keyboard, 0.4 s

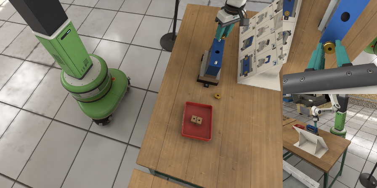R 319 560 599, 0 100 0, -93 0 -36, 28. Base. Camera 1561, -7 87 48, 100 8 0

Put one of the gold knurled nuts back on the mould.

> f5 w1 x28
